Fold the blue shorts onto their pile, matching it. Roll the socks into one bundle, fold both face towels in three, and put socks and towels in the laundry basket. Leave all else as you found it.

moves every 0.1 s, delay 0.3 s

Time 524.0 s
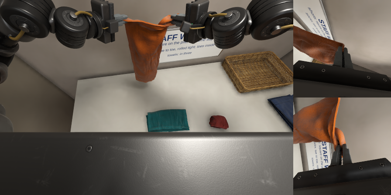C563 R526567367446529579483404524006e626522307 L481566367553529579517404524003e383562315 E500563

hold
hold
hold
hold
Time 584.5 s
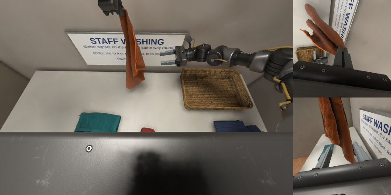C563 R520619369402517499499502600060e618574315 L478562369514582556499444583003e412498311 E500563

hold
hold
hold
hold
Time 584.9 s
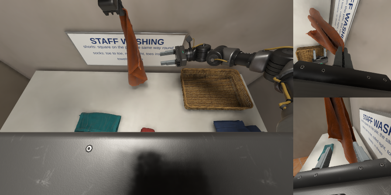C563 R520619369402517499499502600060e618574316 L478562369514582556499444583003e411498311 E500563

hold
hold
hold
hold
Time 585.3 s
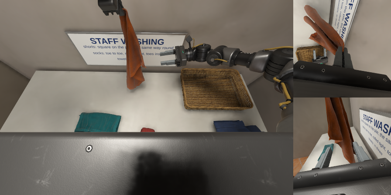C563 R520619369402517499499502600060e618574315 L478562369514582556499444583003e412498311 E500563

hold
hold
hold
hold
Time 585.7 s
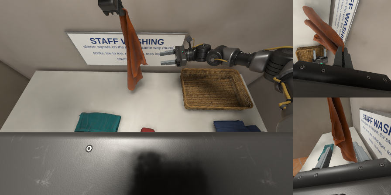C563 R520619369402517499499502600060e618574315 L478562369514582556499444583003e411498311 E500563

hold
hold
hold
hold
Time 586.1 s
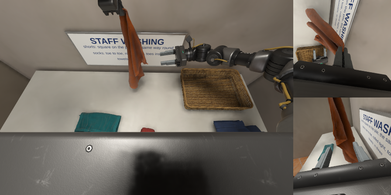C563 R520619369402517499499502600060e618574315 L478562369514582556499444583003e411498311 E500563

hold
hold
hold
hold
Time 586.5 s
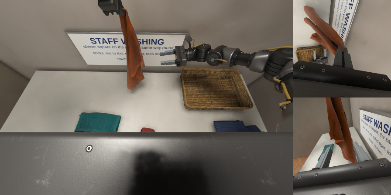C563 R520619369402517499499502600060e618574315 L478562369514582556499444583003e411498311 E500563

hold
hold
hold
hold
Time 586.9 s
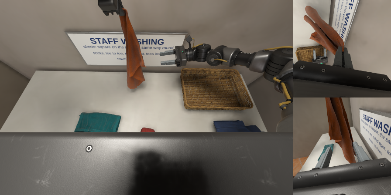C563 R520619369402517499499502600060e618574315 L478562369514582556499444583003e411498311 E500563

hold
hold
hold
hold
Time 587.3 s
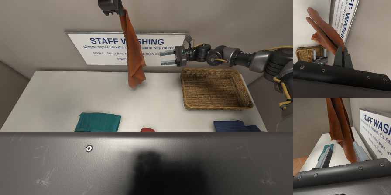C563 R520619369402517499499502600060e618574315 L478562369514582556499444583003e411498311 E500563

hold
hold
hold
hold
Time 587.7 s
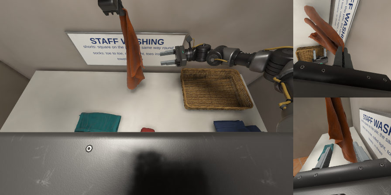C563 R520619369402517499499502600060e618574315 L478562369514582556499444583003e411498311 E500563

hold
hold
hold
hold
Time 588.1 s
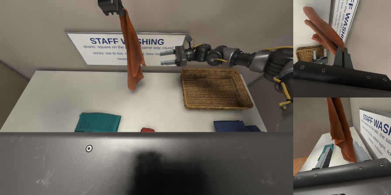C563 R520619369402517499499502600060e618574315 L478562369514582556499444583003e411498311 E500563

hold
hold
hold
hold
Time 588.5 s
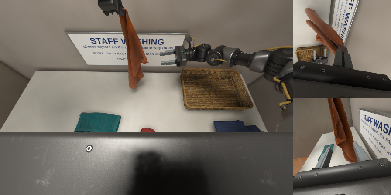C563 R520619369402517499499502600060e618574315 L478562369514582556499444583003e411498311 E500563

hold
hold
hold
hold
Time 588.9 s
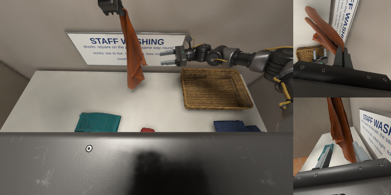C563 R520619369402517499499502600060e618574315 L478562369514582556499444583003e411498311 E500563

hold
hold
hold
hold
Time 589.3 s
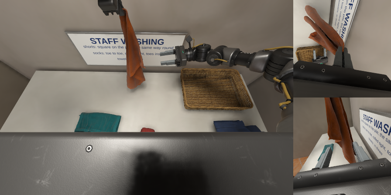C563 R520619369402517499499502600060e618574315 L478562369514582556499444583003e411498311 E500563

hold
hold
hold
hold
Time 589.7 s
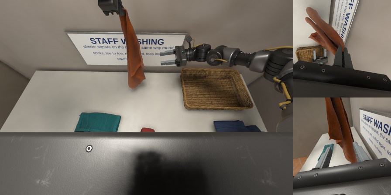C563 R520619369402517499499502600060e618574315 L478562369514582556499444583003e411498311 E500563

hold
hold
hold
hold
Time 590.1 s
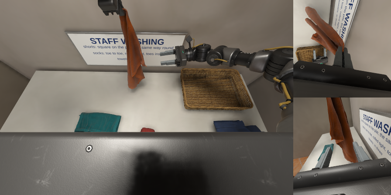C563 R520619369402517499499502600060e618574315 L478562369514582556499444583003e411498311 E500563

hold
hold
hold
hold
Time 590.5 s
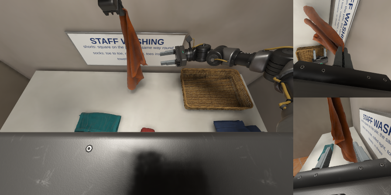C563 R520619369402517499499502600060e618574315 L478562369514582556499444583003e411498311 E500563

hold
hold
hold
hold
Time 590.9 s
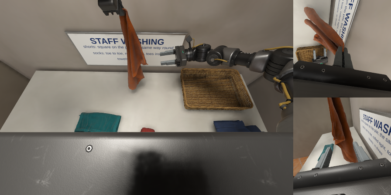C563 R520619369402517499499502600060e618574315 L478562369514582556499444583003e411498311 E500563

hold
hold
hold
hold
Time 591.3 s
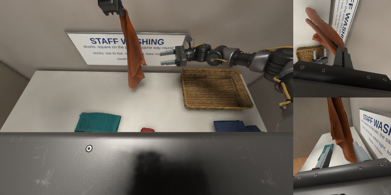C563 R520619369402517499499502600060e618574315 L478562369514582556499444583003e411498311 E500563

hold
hold
hold
hold
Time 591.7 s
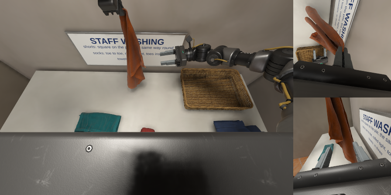C563 R520619369402517499499502600060e618574315 L478562369514582556499444583003e411498311 E500563

hold
hold
hold
hold
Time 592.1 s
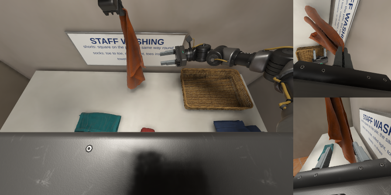C563 R520619369402517499499502600060e618574315 L478562369514582556499444583003e411498311 E500563

hold
hold
hold
hold
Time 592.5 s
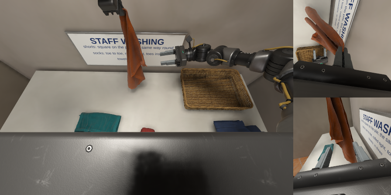C563 R520619369402517499499502600060e618574315 L478562369514582556499444583003e411498311 E500563

hold
hold
R496497491500502497496
R492494482499503493493e512479497
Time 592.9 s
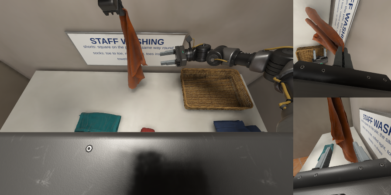C563 R520619369402517499499502600060e618574315 L478562369514582556499444583003e411498311 E500563

R491492476499505491500e515473496
R491493477499506491497e513476496
R491494479500507492500e511484495
R491495482500507493500
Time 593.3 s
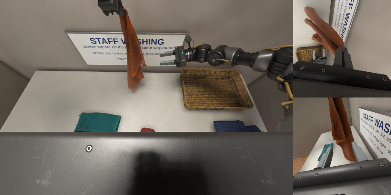C563 R518618364403523501502503600053e622568314 L478562369514582556499444583003e411498311 E500563

R492496484500507493500
R492497486500508494496
R491497488500509495500
R490497489500509496500
